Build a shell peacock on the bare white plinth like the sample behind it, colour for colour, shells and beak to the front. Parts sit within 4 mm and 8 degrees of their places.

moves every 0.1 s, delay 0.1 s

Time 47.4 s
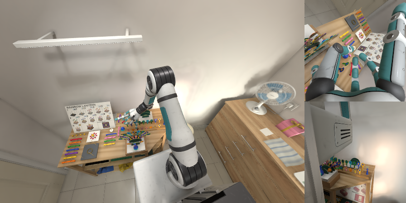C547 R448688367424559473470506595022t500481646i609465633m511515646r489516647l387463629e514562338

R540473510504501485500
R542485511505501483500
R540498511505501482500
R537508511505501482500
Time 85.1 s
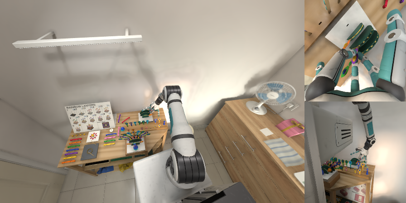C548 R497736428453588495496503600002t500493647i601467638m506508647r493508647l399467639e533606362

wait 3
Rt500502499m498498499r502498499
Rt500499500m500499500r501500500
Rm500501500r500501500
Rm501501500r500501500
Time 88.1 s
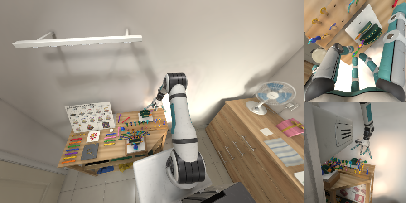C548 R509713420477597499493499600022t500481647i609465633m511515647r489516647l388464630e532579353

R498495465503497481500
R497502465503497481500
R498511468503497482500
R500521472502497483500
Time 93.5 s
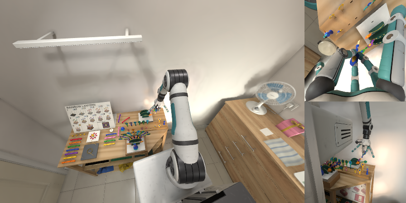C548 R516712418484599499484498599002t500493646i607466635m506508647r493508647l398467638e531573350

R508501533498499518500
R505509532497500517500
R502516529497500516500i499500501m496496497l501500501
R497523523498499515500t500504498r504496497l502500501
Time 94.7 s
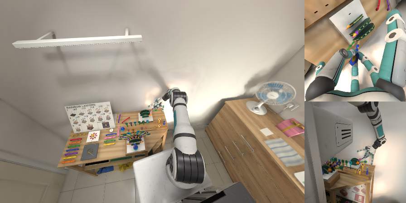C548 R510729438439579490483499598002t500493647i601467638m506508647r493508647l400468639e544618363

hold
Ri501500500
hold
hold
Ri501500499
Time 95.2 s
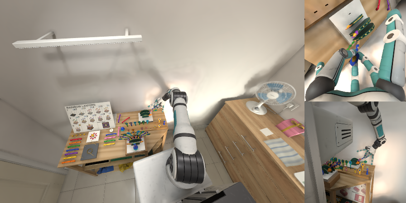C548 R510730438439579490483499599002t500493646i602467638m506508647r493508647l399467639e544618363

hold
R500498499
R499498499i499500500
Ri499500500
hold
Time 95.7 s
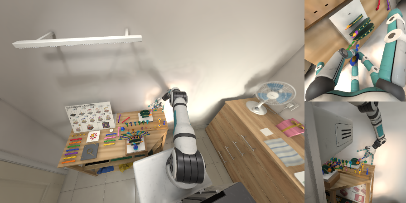C548 R510729438439579490483499599002t500493646i602467638m506508647r493508647l399467639e544618363

hold
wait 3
R500500498498502500500
R500500498497503500500
R500500498497503500500
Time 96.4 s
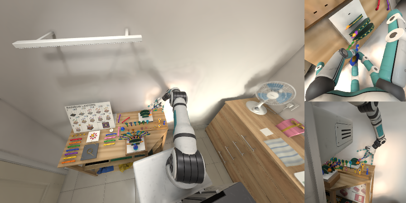C548 R510730438439579490484500599002t500493646i601467638m506508647r493508647l399467639e544618363

R500501498497503500500
R499502497497503501500
R498502497498503501500
R496502498
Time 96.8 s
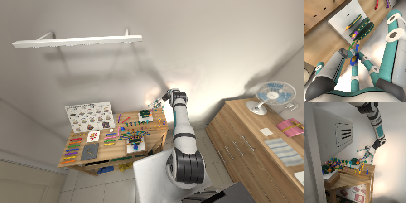C548 R510730438438578489488505599002t500493646i601467638m506508647r493508647l399467639e544620363

R494502498
R495502498
hold
hold
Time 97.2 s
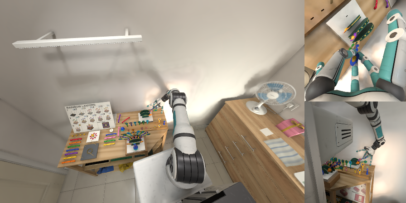C548 R508732437438578490490505599002t500493646i601467638m506508647r493508647l399467639e543620363

hold
R500499499499500500500
hold
hold
hold
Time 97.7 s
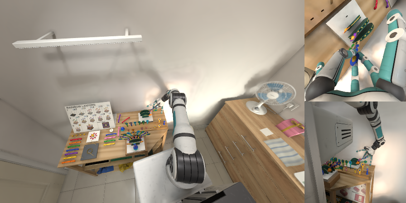C548 R508732437438578489490506599002t500493646i601467638m506508647r493508647l399467639e543621363

R497501498501500500500
R494503498
R492505498
R492505498501499500500
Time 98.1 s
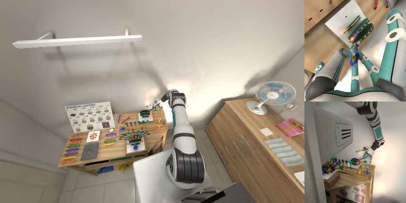C548 R506733437438578489490505599002t500493646i601467638m506508647r493508647l399467639e542621363

R495503498
hold
R500499499
hold
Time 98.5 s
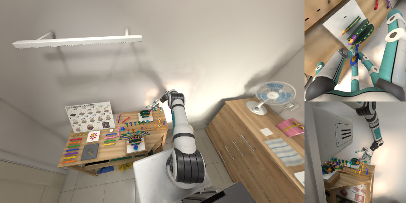C548 R504734437438578489489505599002t500493646i601467638m506508647r493508647l399467639e541622363

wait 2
Rt500502499m498498499r502498499
Rt500499500m500499500r500499500
Rm500501500r500501500
Rt500499500m501501500r500501500
Rt500499500r500501500
Rm501501500r499501500
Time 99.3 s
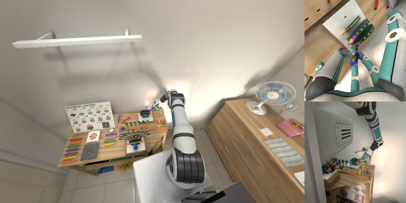C548 R504734437438578489489505599006t500491647i601467638m507509648r492509648l399467639e541622363

Rt500495500i501500500m502504500r497504500l499500499
Rt500492500i506498496m504506499r496506499l494498496
Rt500491500i508498494r497506499l492497493
Ri508497494l492497493
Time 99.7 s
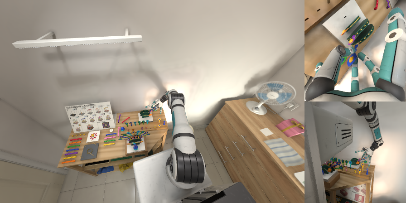C548 R504734437438578489489505599015t500485647i604466636m510513647r490512647l395466636e541622363

Ri506498495m501502500l494498495
Ri504499497r500501500l496499496
hold
Ri502499498
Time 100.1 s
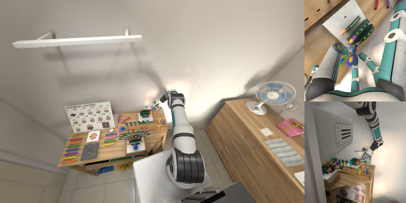C548 R504734437438578489489505599022t500481647i611464631m511515647r489515647l388464630e541622363

Rl496499496
Rl496499496
hold
R503495499l496499496
R508489499l496499496
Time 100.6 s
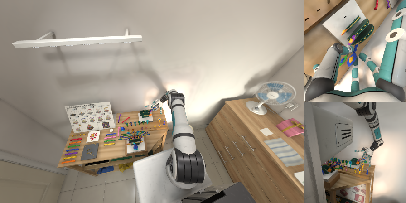C548 R504734437438578489489505599022t500481647i613463629m511515647r489515647l391464632e541622363

R514482500
R518477500500500499500
R517475494500500497500
R511476483501500495500
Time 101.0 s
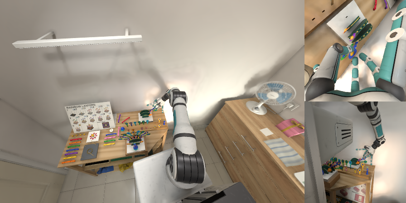C548 R509728437438578490489505599022t500481647i613463629m511515647r489515647l390465632e544616363

R505479471502499491500
R501482462503499488500
R499487457504499485500
R498492455504499484500
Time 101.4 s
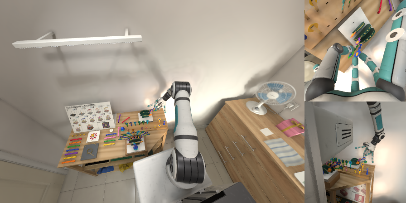C548 R513719425450587493489502599022t500481647i613463629m511515647r489515647l390465632e541588357

R497498456504498483500
R497503458504498483500
R496507458503499483500
R497512458503499483500
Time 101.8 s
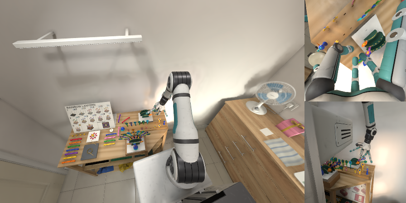C548 R513719409470595498487498599022t500481647i613463629m511515647r489515647l390465632e535576352

R497516460504499484500
R497518465503499486500
R498519469503499488500
R499520475502499491500
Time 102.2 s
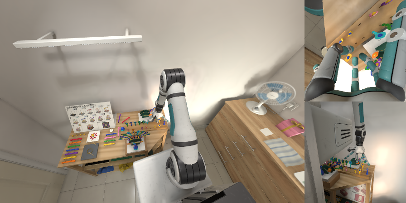C547 R512727392494600504485495599022t500481647i613463629m511515647r489515647l390465632e523571348

R500520481502499493500
R501514488501500496500
hold
R501500498
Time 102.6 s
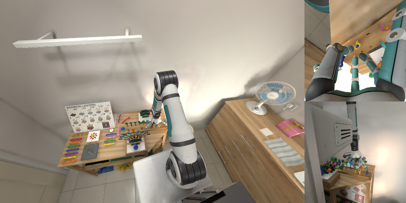C548 R512734385503600506484494598022t500481647i613463629m511515647r489515647l390465632e520575349

hold
hold
R501499500
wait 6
R502500500
hold
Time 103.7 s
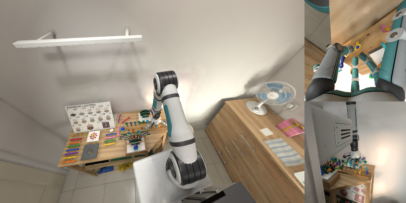C548 R512734385503600506484494599022t500481647i613463629m511515647r489515647l390465632e519575349

hold
R500500499
R498505500500500499500
R496512501500500498500
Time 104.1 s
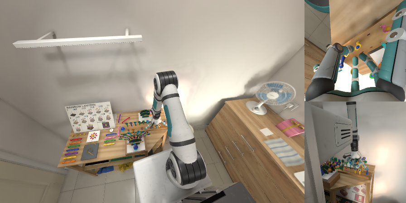C548 R512734385503600506484494599022t500481647i613463629m511515647r489515647l390465632e519575349

R496516500500500498500
R497517499
R498516500
R499515500
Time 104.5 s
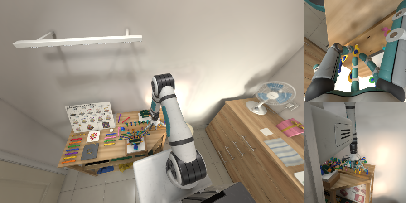C548 R511740385505600506484495599022t500481647i613463629m511515647r489515647l390465632e517581351

R500509499
hold
hold
Rt500502500m499498500r501498500l497499497
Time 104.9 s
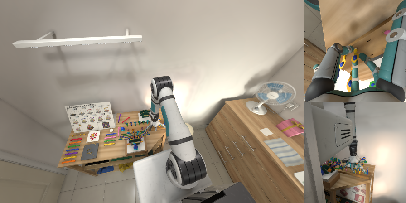C548 R510745385505600506484495599022t500481647i613463629m511515647r489515647l390465632e516585353

Rt500505500m497496500r503496500
Rt500505500m497496500r503496500
Rt500505500m497496500r503495500
Rt500505500m497495500r504495500
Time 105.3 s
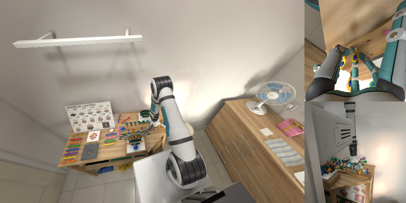C548 R510745385505600506484495599014t500486647i613463629m509512647r491512647l390465632e516585353

Rt500505500m497495500r504495500
Rt500505499m496495499r504495499
Rt500505500m495494501r505494501
Rt500505500m497497500r503497500
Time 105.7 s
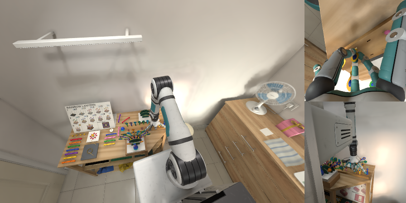C548 R510745385505600506484495599004t500491647i613463629m507508648r494508648l390465632e516585353

Rt500502498i499500500m496497496r504496496
Rt500504496i497501503m495495494r505495494l500499500
Ri495502504l502500502
Rt500503498i496502503m496496497r504496496l503501502
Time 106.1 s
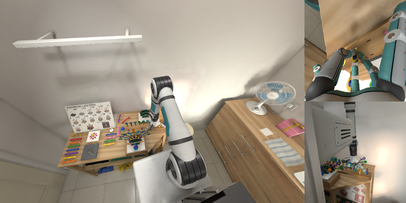C548 R510745385505600506484495599002t500492646i610464632m507507648r494507648l391464633e516585353

R501497499t500502499
R500489499i495502504l502501502
R500479501l504502503
R498473508499500503500i496501503l504501503
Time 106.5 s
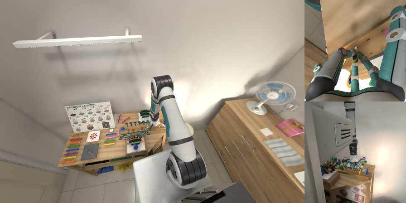C548 R510742385505600506484495599002t500492646i605466636m507507648r494507647l394465635e516583352

R496471518499500506500l501500501
R494473527499500509500l501500501
R492476532498500511500l501500500
R491479536497499513500l498500499
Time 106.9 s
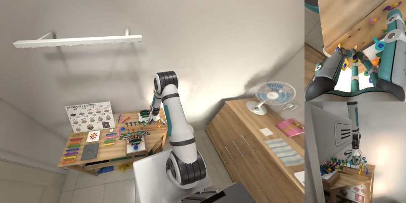C547 R507730394496600505485495599002t500492646i602467638m507507648r494507647l397466637e520576350

R489481542498499515500l499500499
R488485547498499516500l501500501
R487490548498499516500t500503498l501500501
R488496544498499514500i499500500l501500501
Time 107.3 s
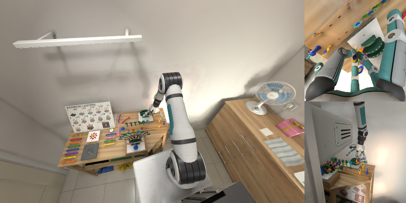C548 R500723415472596500484496599002t500492646i602467638m507507648r494507647l397466637e527581354

R489502535499499511500t500504498i498501501m496496497l499500499
R490506526500500508500i498501502
R492508518500500505500i498501502
R494507511500500503500t500502499i499500501m496497498
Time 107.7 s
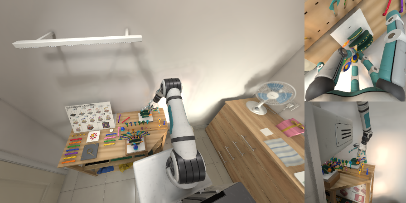C548 R496725426461592498484496599002t500492646i600468639m507507647r494507647l399467639e529591358

R497504504l495498496
Ri501499499
hold
Ri502500499
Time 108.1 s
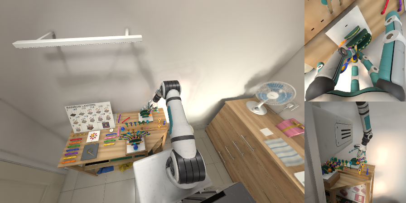C548 R494726428460591498484496599002t500492646i600467640m507507648r494507647l397466638e529595359

hold
Ri501500499
Ri501500499
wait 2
R501500500499501500500
R501501500497502500500
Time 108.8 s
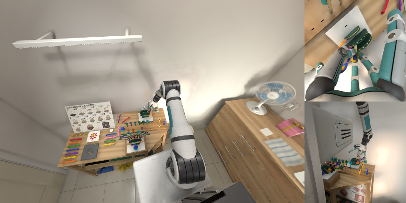C548 R494726428460591498484496599002t500492646i602467638m507507648r494507647l396466637e529595359

R501502500497502500500i499500500
R500503500498502500500
R498505499
R497505498
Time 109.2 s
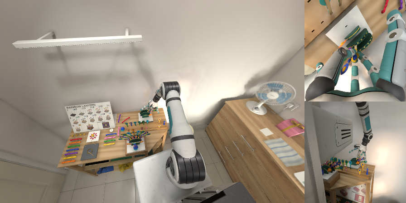C548 R494728428460591495487499599002t500492646i601467638m507507648r494507647l396466637e529598360

R498503499500500500500
R500500499
hold
hold
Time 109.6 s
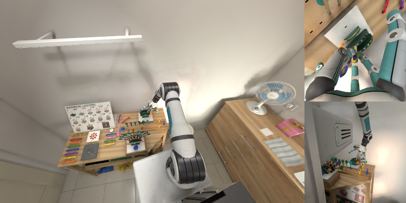C548 R494729428460591495487500599002t500492646i601467638m507507648r493507647l396466637e528599360

hold
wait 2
R499502499
R497505499
R497507498
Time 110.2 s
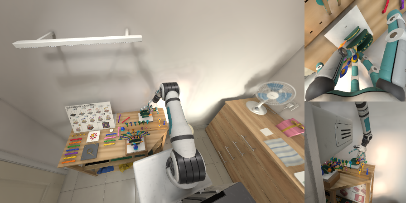C548 R493730428460591495487500599002t500492646i601467638m507507648r493507647l396466637e528599360

R497506498
R498503499500500500500
hold
hold
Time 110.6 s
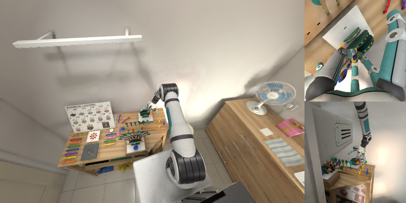C548 R492732428460591495487500599002t500491646i601467638m506507648r494507647l396466637e527602361

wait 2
Rt500501499m498499499r502498499l498500499
Rt500499500m500499500r500499500l499500500
Rm500501500r500501500
Rm501501500r500501500
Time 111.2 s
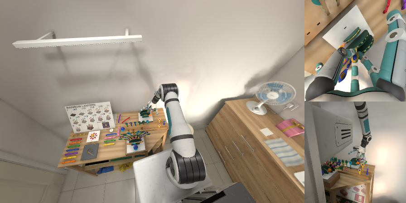C548 R492732428460591495487500599003t500491646i601467638m507507648r493507648l396466637e527602361

Rt500499500
R501499499m501502500r499502500
Rt500495500i501500500m503504500r497504500
Rt500492500i506498496m504507499r496507499l495498496
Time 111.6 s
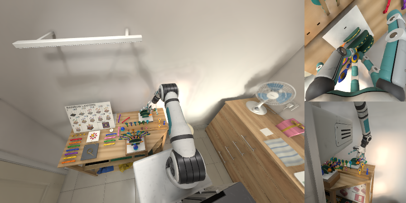C548 R492732428460591495487500599006t500490647i601467638m508508648r492508648l397467638e527602361

Ri508497494m503507499r497507499l493497494
Ri508497493l493497493
Rt500498500i506498495m501502500l496499496
Ri504499497l496499496
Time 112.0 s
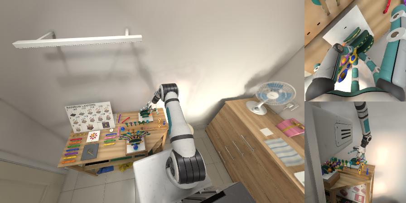C548 R492732428460591495487500599020t500482646i608465633m511515647r489515646l392464633e527602361

Ri503499498l496499496
Rl496499497
hold
Rl496499496
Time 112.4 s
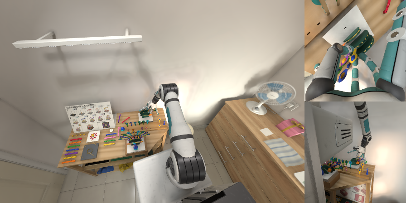C548 R492732428460591495487500599022t500481646i613463629m511515647r489516647l392465634e527602361

Rl497499497
R502495499
R506488499
R509479499
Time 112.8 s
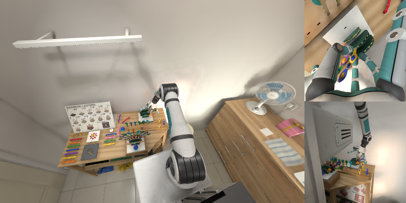C548 R492732428460591495487500599022t500481646i613463629m511515647r489516647l388464630e527601360

R511472499500500499500
R507469493500500497500
R499469482501500494500
R489473471502499489500
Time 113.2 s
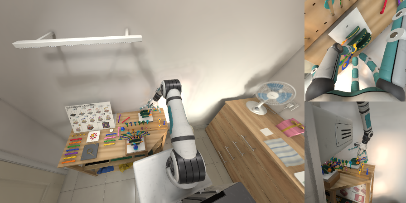C548 R496722427462592495487500599022t500481646i613463629m511515647r489516647l388464630e529591358

R482478462503499485500
R478488457503499483500
R477498456503499483500
R478510458503499483500
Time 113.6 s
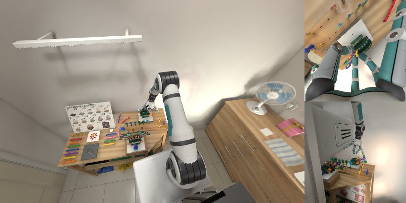C547 R489713411483599500486498599022t500481646i613463629m511515647r489516647l388463630e516572346

R480520461503499484500
R484525468502499487500
R490524478501500492500
R496516489501500496500
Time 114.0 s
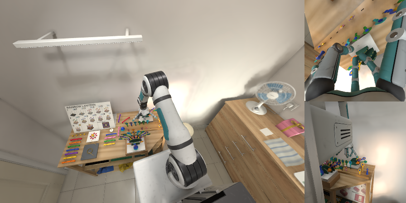C547 R482720397502600504484497599022t500481646i613463629m511515647r489516647l388463630e506573343

R500507495
hold
R502499499500500500500
hold
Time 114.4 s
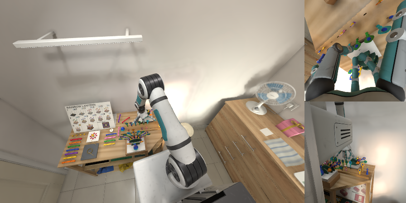C548 R481725394506600505484496599022t500481646i613463629m511515647r489516647l388463630e503576343

hold
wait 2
R499507499
R498515498501500499500
R498519498
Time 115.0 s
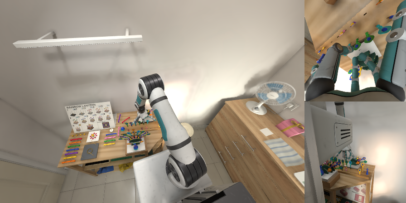C547 R481727394507600505484496599022t500481646i613463629m511515647r489516647l388463630e502578344

R498518500
R499519500
R500517500
R500510500
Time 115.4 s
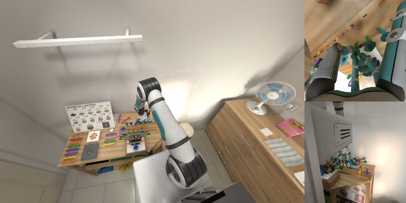C548 R480734394508600505484496599022t500481646i613463629m511515647r489516647l388463630e500584346

hold
hold
Rt500501500m499499500r501499500
Rt500505500m497496500r503496500
hold
